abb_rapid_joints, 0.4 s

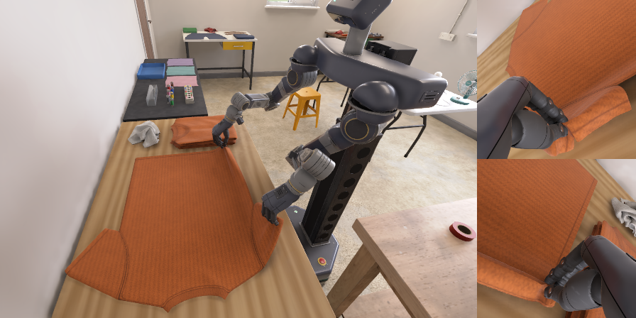R joints 73 45 -92 115 30 -82 36, 431 -223 852, -13 0 -99, 99 -1 -13, 0, tips 15 37 125, 22 51 126, 4 52 127, -12 47 122, -27 49 109. L joints -57 35 96 134 -11 -105 -53, 347 267 900, -7 0 -100, -100 1 7, 0, tips 15 -41 125, 22 -52 126, 6 -51 126, -12 -47 122, -28 -49 109. Torso joints 568. Base. Camera 585 698 1507, -20 -76 -62, -97 22 4
T_ROB_R: MoveAbsJ [72.8,45.3,-92.3,114.9,29.9,-81.7,36.1], vmax, fine, tool0;
T_ROB_R: g_MoveTo 0.0;
T_ROB_R: Set_thumb [15.3,37.3,125.4];
T_ROB_R: Set_index [21.7,51.2,125.9];
T_ROB_R: Set_middle [4.3,52.5,126.9];
T_ROB_R: Set_ring [-12.5,47.1,122.0];
T_ROB_R: Set_little [-27.1,48.5,109.5];
T_ROB_L: MoveAbsJ [-57.0,34.6,95.7,134.1,-11.0,-105.1,-52.8], vmax, fine, tool0;
T_ROB_L: g_MoveTo 0.0;
T_ROB_L: Set_thumb [15.3,-40.9,125.1];
T_ROB_L: Set_index [21.8,-52.2,126.2];
T_ROB_L: Set_middle [6.3,-50.6,125.6];
T_ROB_L: Set_ring [-12.4,-47.3,121.9];
T_ROB_L: Set_little [-28.0,-49.0,109.4];
Set_torso [568.4];
Set_base [0.0,0.0,0.0];

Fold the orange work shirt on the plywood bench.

T_ROB_R: MoveAbsJ [64.5,49.2,-84.4,110.2,36.3,-86.4,36.0], vmax, fine, tool0;
T_ROB_R: Set_thumb [21.4,82.4,100.2];
T_ROB_R: Set_index [17.7,25.4,112.6];
T_ROB_R: Set_middle [5.0,37.6,119.1];
T_ROB_R: Set_little [-27.0,48.5,109.5];
T_ROB_L: MoveAbsJ [-41.3,41.2,72.5,126.8,-23.1,-110.5,-49.9], vmax, fine, tool0;
T_ROB_L: Set_thumb [20.7,-84.6,99.3];
T_ROB_L: Set_index [18.6,-27.0,113.4];
T_ROB_L: Set_middle [5.0,-38.6,118.6];
T_ROB_L: Set_ring [-12.4,-47.2,121.9];
T_ROB_L: Set_little [-27.9,-49.0,109.4];
